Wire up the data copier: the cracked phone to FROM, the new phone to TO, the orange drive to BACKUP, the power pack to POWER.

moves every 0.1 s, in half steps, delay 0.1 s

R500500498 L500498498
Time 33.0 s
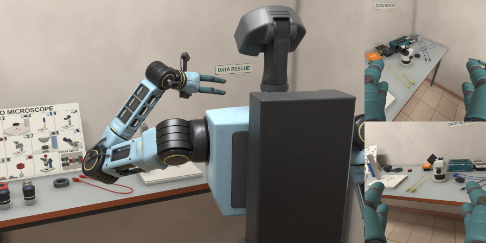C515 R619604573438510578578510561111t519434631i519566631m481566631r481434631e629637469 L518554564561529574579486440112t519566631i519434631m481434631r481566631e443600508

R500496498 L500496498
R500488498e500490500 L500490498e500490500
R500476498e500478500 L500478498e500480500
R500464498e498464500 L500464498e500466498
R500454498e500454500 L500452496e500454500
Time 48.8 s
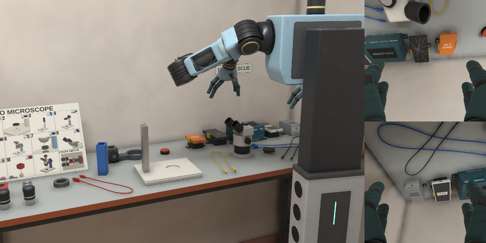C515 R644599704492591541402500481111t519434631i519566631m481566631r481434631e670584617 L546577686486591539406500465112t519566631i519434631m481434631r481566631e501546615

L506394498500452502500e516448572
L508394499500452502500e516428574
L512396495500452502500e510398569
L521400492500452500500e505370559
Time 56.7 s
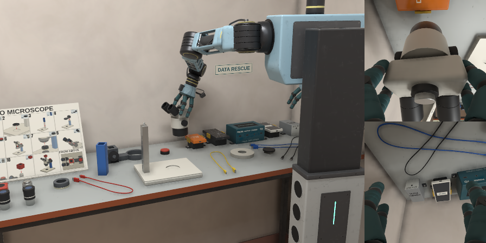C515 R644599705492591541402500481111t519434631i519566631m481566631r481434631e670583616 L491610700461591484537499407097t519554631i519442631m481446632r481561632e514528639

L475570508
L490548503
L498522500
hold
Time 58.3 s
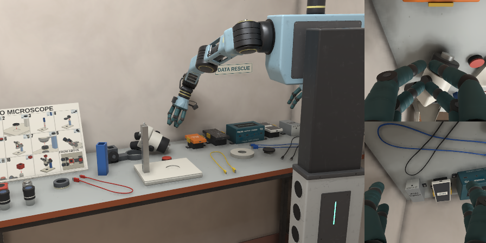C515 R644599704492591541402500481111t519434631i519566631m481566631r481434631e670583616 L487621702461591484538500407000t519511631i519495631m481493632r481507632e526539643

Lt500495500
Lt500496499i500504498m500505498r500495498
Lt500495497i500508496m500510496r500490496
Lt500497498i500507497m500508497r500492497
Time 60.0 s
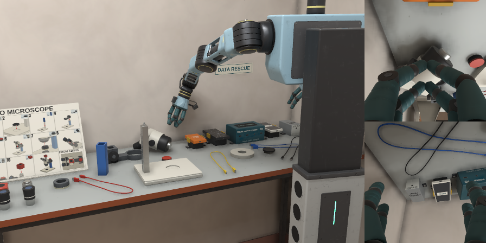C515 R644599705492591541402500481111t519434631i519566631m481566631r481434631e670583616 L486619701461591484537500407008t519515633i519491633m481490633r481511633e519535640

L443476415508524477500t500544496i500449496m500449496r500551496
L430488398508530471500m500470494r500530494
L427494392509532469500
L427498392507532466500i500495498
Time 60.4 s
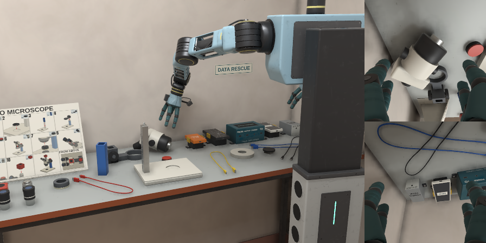C515 R644599704492591541402500481111t519434631i519566631m481566631r481434631e670583616 L477616689471595493524500403112t519565632i519436632m481436632r481564632e499528622

L424498394505532466500
L424498394503532468500
L426498398503530468500m500500499r500499500
L437498413502526474500
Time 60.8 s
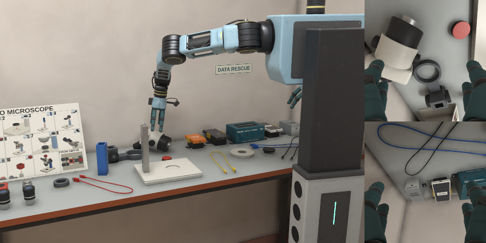C515 R644599704492591541402500481111t519434631i519566631m481566631r481434631e670583616 L464616670491600500504500400112t519566631i519434631m481433631r481567632e491526606

L451498434502520480500
L473498460
L489498481498506494500
hold
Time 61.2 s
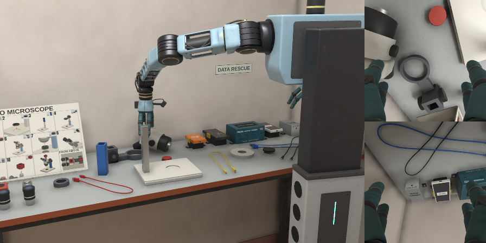C515 R644599704492591541402500481111t519434631i519566631m481566631r481434631e670583616 L458616662500600501495501400112t519566631i519434631m481434631r481566632e489526601

hold
L502498498
hold
B499503496
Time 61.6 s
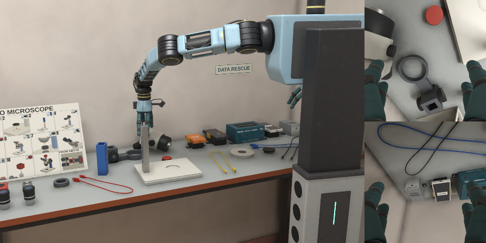C515 R644599704492591541402500481111t519434631i519566631m481566631r481434631e670583616 L457616662500600500495500400112t519566631i519434631m481434631r481565632e489526601

B495511483
B491523465
B487535448
B485543437
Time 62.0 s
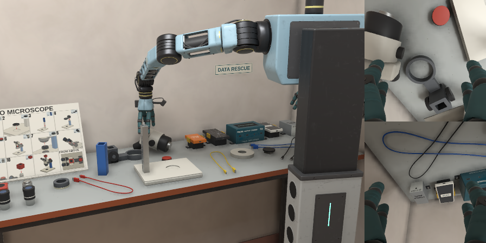C515 R649599697496591542401500490111t519434631i519566631m481566631r481434631e665583607 L459616671500600500486500401112t519566631i519434631m481434631r481566632e484526607

B484546433
B485544435
B487537444
B491527458
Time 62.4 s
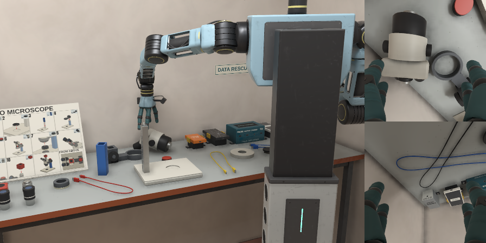C515 R651599681504591542400501508111t519434631i519566631m481566631r481434631e653583589 L459617689501600500469500405112t519566631i519434631m481434631r481566632e475526623

B495515477
hold
hold
hold
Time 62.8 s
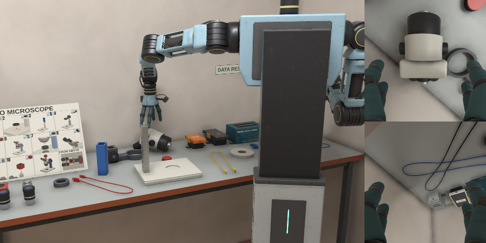C515 R653599678505591542401500512111t519434631i519566631m481566631r481434631e650583586 L461616694500600500465500406112t519566631i519434631m481434631r481565632e474526626

hold
hold
hold
hold
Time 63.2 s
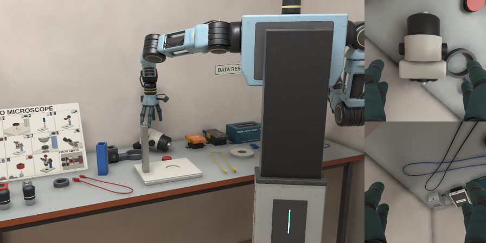C515 R652599677505591542401500512111t519434631i519566631m481566631r481434631e650583586 L461616693500600500465500406112t519566631i519434631m481434631r481565632e474526626

hold
hold
hold
hold
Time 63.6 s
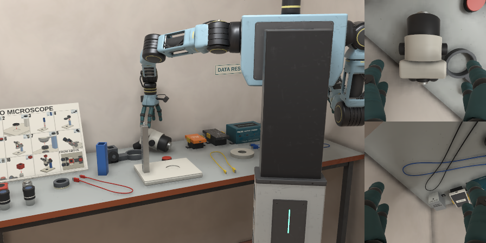C515 R652599677505591542401500512111t519434631i519566631m481566631r481434631e650583586 L461616693500600500465500406112t519566631i519434631m481434631r481565632e474526626

L500500498
L502510500
L504524502
L504540504
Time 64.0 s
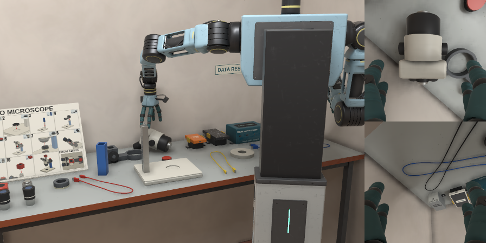C515 R652599677505591542401500512111t519434631i519566631m481566631r481434631e650583586 L461619694500600500465500406112t519566631i519434631m481434631r481565632e474527627

L504550506502502500500
L502556504
L502558500
L500558498500500502500
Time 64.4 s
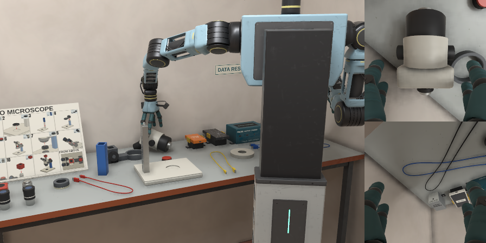C515 R652599677505591542401500512111t519434631i519566631m481566631r481434631e650583586 L461627695501600500464500407112t519566631i519434631m481434631r481566632e478532631

L502556496
L502546498
L502534498
hold
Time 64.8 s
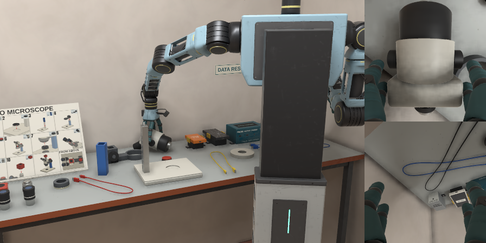C515 R652599677505591542401500512111t519434631i519566631m481566631r481434631e650583586 L461636695500600500464500407112t519566631i519434631m481433630r481568631e483539634

L502508498m500501501r500499500
Lr500497501
hold
Lm500503502
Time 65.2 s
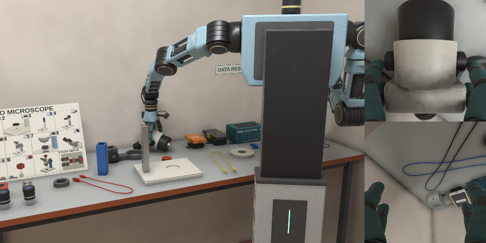C515 R652599677505591542401500512111t519434631i519566631m481566631r481434631e650583586 L461636695500600500464500407112t519565632i519435631m481432630r481569630e484539634

Lm500504502r500496502
Lt500495500i500505500m500503501r500497501
Lm500503501
Lr500497501
Lt500502500i500504500
Lt500493502i500511503m500514505r500486505
Lt500476504i500535504m500538507r500461507
Lt500460502i500558497m500561501r500438501
Lt500457500i500564492m500566496r500433496
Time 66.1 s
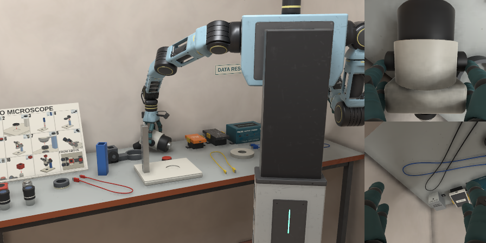C515 R652599677505591542401500512111t519434631i519566631m481566631r481434631e650583586 L461636695500600500464500407103t519560632i519441632m481438632r481563632e484539634

Li500565491r500436496
Lr500439496
Li500563492m500561496r500441496
hold
hold
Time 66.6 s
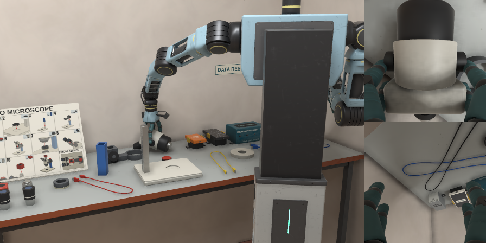C515 R652599677505591542401500512111t519434631i519566631m481566631r481434631e650583586 L461636695500600500464500407102t519559632i519441632m481440632r481559632e484540634

L504490494
L509480491502500502500
L515472487505502512500
L521464484508504521500
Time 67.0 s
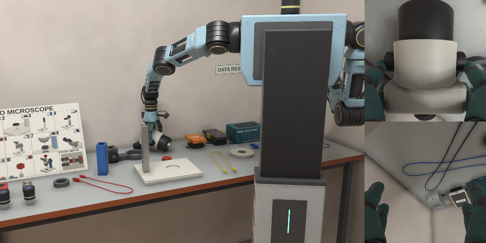C515 R652599678505591542401500512111t519434631i519566631m481566631r481434631e650583586 L462635694497600501464500407102t518559632i519441632m481440632r481559632e481537632

L530458480512506527500
L536460479512508527500
L536458481514510527500
L535466485514510527500e481472482
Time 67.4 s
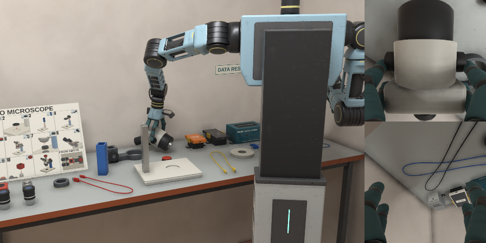C515 R652599677505591542401500512111t519434631i519566631m481566631r481434631e650583586 L466630692483598507460500408102t518559632i519441632m481440632r481559632e474530626

L535472489514510527500
L535478491514512525500
L535480491514512525500
L535480491514514525500i500564492r500443497
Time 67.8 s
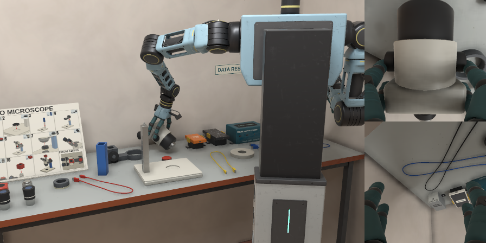C515 R652599678505591542401500512111t519434631i519566631m481566631r481434631e650583586 L471627691469594517454501411102t518559632i519441632m481440632r481559632e472527624

L535482491514514525500
L533484495514514525500
L532486497516514525500
L530486498516514525500
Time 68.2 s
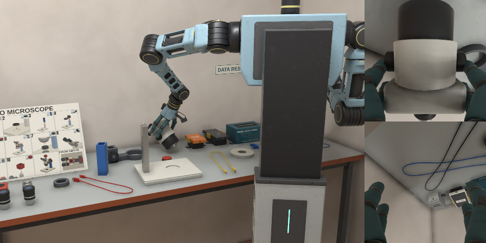C515 R652599678505591542401500512111t519434631i519566631m481566631r481434631e650583586 L475625690457586527447501415102t519559632i519441632m481440632r481559632e473527624

L530488500516514525500
L528488502516514523500
L528490502518516524500
L528488504518516522500
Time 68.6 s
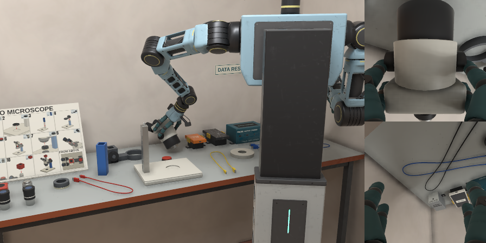C515 R652599678505591542401500512111t519434631i519566631m481566631r481434631e650583586 L480624691448575540439501420102t519559632i519441632m481440632r481559632e474529625

L526490504518516522500
L524490506518516522500
L524492506518516522500
L522492506520516522500
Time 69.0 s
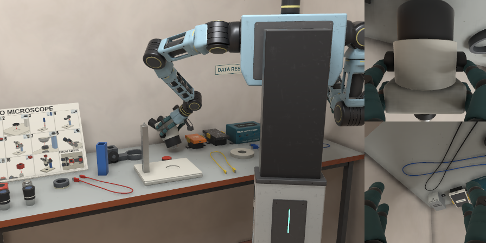C515 R652599678505591542401500512111t519434631i519566631m481566631r481434631e650583586 L483624693444564552432501426102t519559632i519441632m481440632r481559632e476532627

L521492508520516522500e518516520
L517492507520518520500
L515494509520518520500
L513496509520518520500
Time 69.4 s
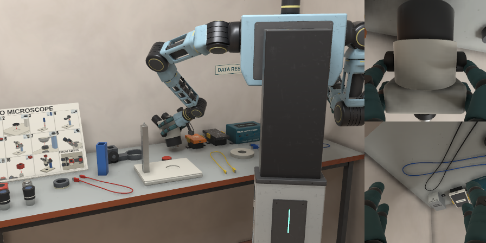C515 R652599678505591542401500512111t519434631i519566631m481566631r481434631e650583586 L485623695443552563426501433102t519559632i519441632m481440632r481559632e479535630

L513500509523518518500
L513500509523518518500
L511504509523518518500
L509504509523516516500t500458500m500559497
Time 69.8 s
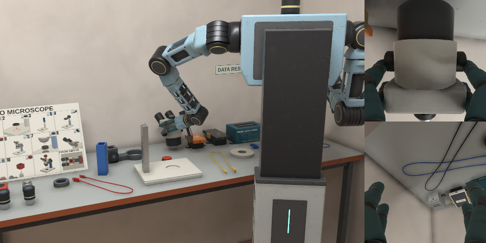C515 R652599678505591542401500512111t519434631i519566631m481566631r481434631e650583586 L486624698445538575420501441102t519559632i519441632m481440632r481559632e482540632

L509504507519514514500
L508500503513510509500
L508498501507506507500
L504496496
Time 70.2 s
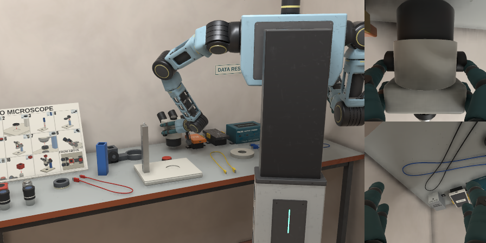C515 R652599678505591542401500512111t519434631i519566631m481566631r481434631e650583586 L488625700449528581416501446102t519559632i519441632m481440632r481559632e485543632

hold
Lr500444498
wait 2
L502494496
L502498496
L502502496
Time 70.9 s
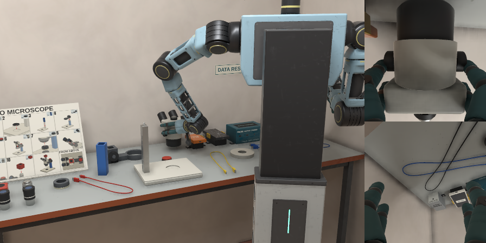C515 R652599678505591542401500512111t519434631i519566631m481566631r481434631e650583586 L487625699449528581416501446102t519559632i519441632m481440632r481559632e485544633

L502504496
L502504498
L502504498
L502504496
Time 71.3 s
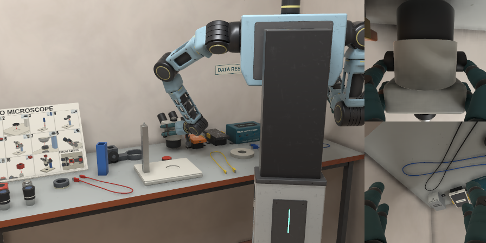C515 R652599678505591542401500512111t519434631i519566631m481566631r481434631e650583586 L487627700448527581416501446102t519559632i519441632m481440632r481559632e486545633

L502504494
L502506496
L502510496
L500496498
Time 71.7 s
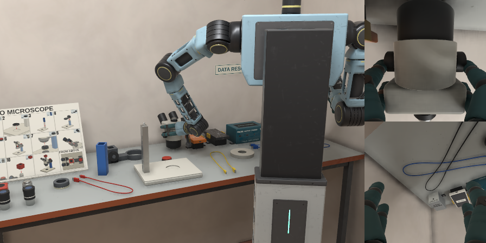C515 R653599677505591542401500512111t519434631i519566631m481566631r481434631e650583586 L488627700448527581416501446102t518559632i519441632m481440632r481559632e487546633

L500496496
hold
hold
hold
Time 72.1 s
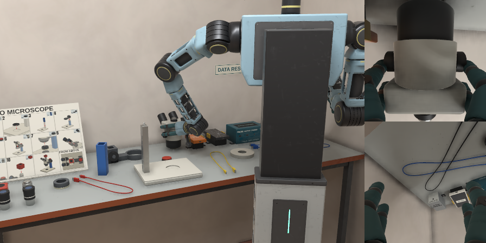C515 R652599678505591542401500512111t519434631i519566631m481566631r481434631e650583586 L487627700449527581416501446102t518559632i519441632m481440632r481559632e486545633

hold
L502494496t500457499i500565491r500445498
hold
hold
hold
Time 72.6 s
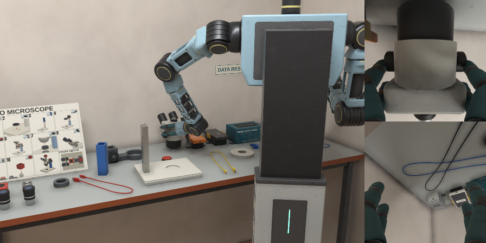C515 R652599678505591542401500512111t519434631i519566631m481566631r481434631e650583586 L488627699449527581416501446102t519559632i519441632m481440632r481559632e486545633

L502494496
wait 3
L502498498t500461501i500560494m500554499r500451500
Lt500482503i500527503m500524504r500478504
Lt500501500i500499500m500499500r500501500
Lt500502500i500497500m500498500r500502500
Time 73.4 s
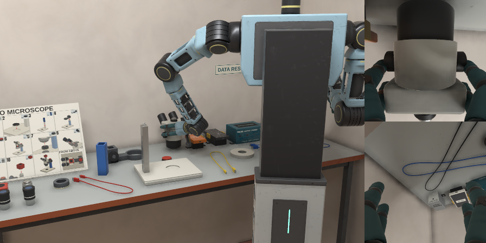C515 R652599677505591542401500512111t519434631i519566631m481566631r481434631e650583586 L488627699448527581416501446104t519559632i519440632m481439631r481560631e486545633

Lt500504501i500497501m500497501r500503501
Li500499501
Lt500502500
Lm500504502
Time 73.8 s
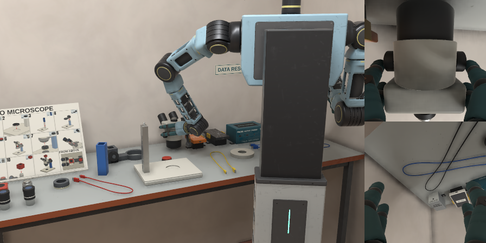C515 R652599677505591542401500512111t519434631i519566631m481566631r481434631e650583586 L488627699448527581416501446112t519564632i519436632m481431630r481567631e486545633

L500498498m500506502r500496502
Lm500507503r500495502
L502498496m500507503
L505498492m500507503r500494502
L507496487m500508503r500493502
L512492479r500493503
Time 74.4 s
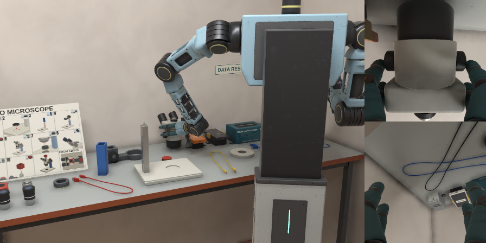C515 R652599677505591542401500512111t519434631i519566631m481566631r481434631e650583586 L488627699448527581416501446112t519565632i519436632m481432631r481566631e486545633

L519488469m500509503r500493503
L528484456
L537480443m500507502r500494502
L542476433r500497501
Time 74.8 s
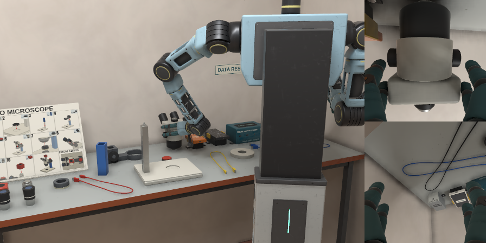C515 R652599677505591542401500512111t519434631i519566631m481566631r481434631e650583586 L491626694448527581416500446112t519565632i519436632m481438633r481561633e484545631

L544476431m500501500r500503499
L539478437t500501500i500499500m500495499r500505498
L534482449i500498499m500494498r500505498
L523488464m500494498r500504498
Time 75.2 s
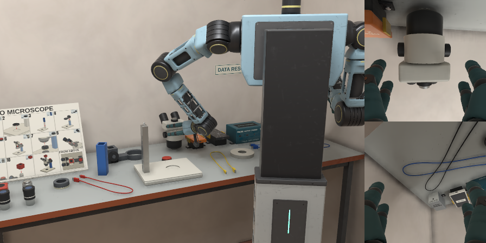C515 R652599677505591542401500512111t519434631i519566631m481566631r481434631e650583586 L498622682449528581416501446112t519565632i519435632m481438633r481564632e483545629

hold
L505496492
hold
L502498498
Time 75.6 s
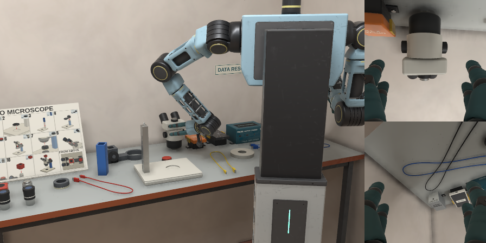C515 R652599677505591542401500512111t519434631i519566631m481566631r481434631e650583586 L500621680448527581416501446112t519566632i519434631m481434631r481566631e483545629

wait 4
L502498498
hold
hold
L518488499494506496500
L534476503489512493500
L552462508479520488500
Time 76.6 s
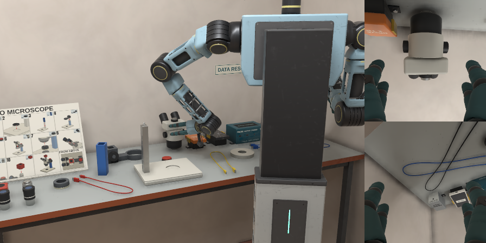C515 R652599677505591542401500512111t519434631i519566631m481566631r481434631e650583586 L502620680451530582414501448112t519566632i519434631m481434631r481566631e482544629

L565454511473526486500
L573448512467530485500
L579444512467530485500
L579444514465532487500
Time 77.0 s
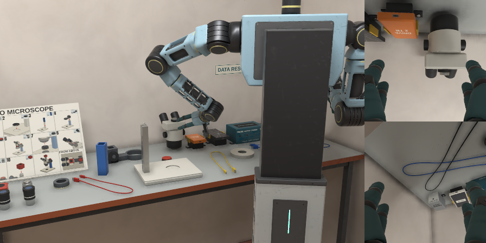C515 R652599677505591542401500512111t519434631i519566631m481566631r481434631e650583586 L513613683466547581408500461112t519566632i519434631m481434631r481566631e476535627

L581444515465532487500
L579444514465532489500
L581444515465530491500
L581444515465530491500e499460514
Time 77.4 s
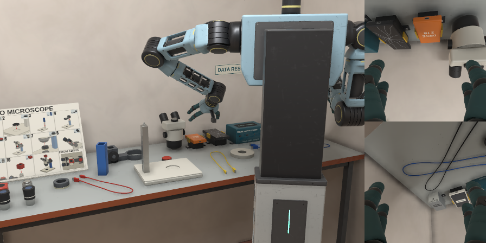C515 R652599677505591542401500512111t519434631i519566631m481566631r481434631e650583586 L526604685483565574402500478112t519566632i519434631m481434631r481566631e474528625

L581444515464530493500
L581444517464532495500
L581444517462532497500
L581446515462530499500
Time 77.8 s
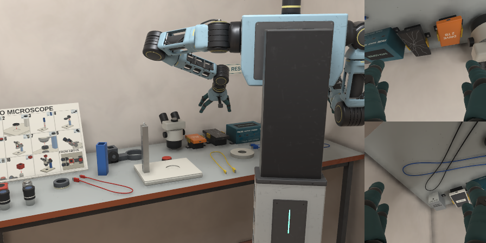C515 R652599677505591542401500512111t519434631i519566631m481566631r481434631e650583586 L540596688497579561400500495112t519566632i519434631m481434631r481566631e475523630

L579446514464530499500
L569454510468526499500
L554464508476520500500
L532478503484512501500
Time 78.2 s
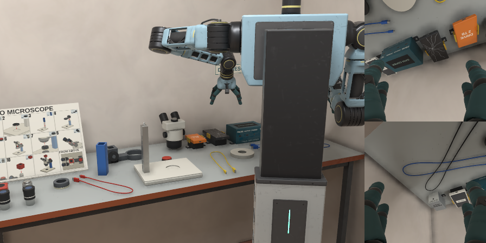C515 R652599677505591542401500512111t519434631i519566631m481566631r481434631e650583586 L552588690505590544401500511112t519566632i519434631m481434631r481566631e481518637

L516490499
hold
hold
hold
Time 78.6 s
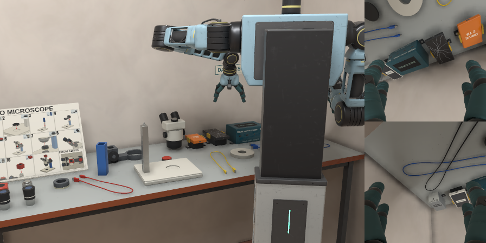C515 R652599677505591542401500512111t519434631i519566631m481566631r481434631e650583586 L553587690506591542401500513112t519566632i519434631m481434631r481566631e482518638

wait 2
B501497504
L500498498 B506489517
B512477536
B519467553
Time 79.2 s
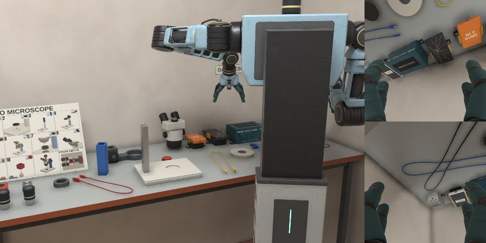C515 R651598680504591542400501509111t519434631i519566631m481566631r481434631e653583590 L551587689505591542400501510112t519566632i519434631m481434631r481566631e483518635

B523460563
B525458567
B523460564
B519466555
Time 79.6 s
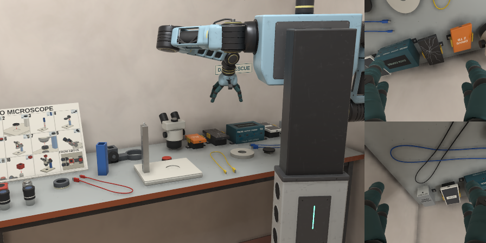C515 R648599698496591542400500491111t519434631i519566631m481566631r481434631e665583610 L549587690497591542400500492112t519566632i519434631m481434631r481566631e490518623

B514475539
B507487521
hold
hold
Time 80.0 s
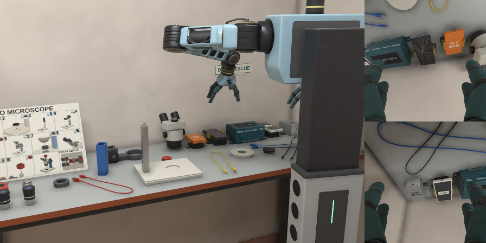C515 R644599707492591541402500482111t519434631i519566631m481566631r481434631e669583618 L546587689493591541402500482112t519566632i519434631m481434631r481566631e493518618

hold
hold
hold
hold
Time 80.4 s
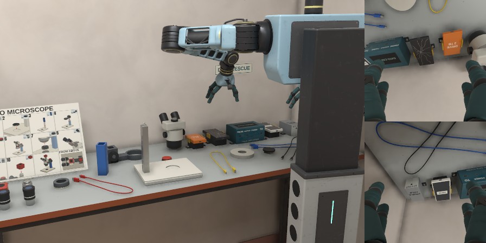C515 R643599706493591542402500482111t519434631i519566631m481566631r481434631e669583618 L545587688493591542402501482112t519566632i519434631m481434631r481566631e493518618

hold
hold
hold
hold
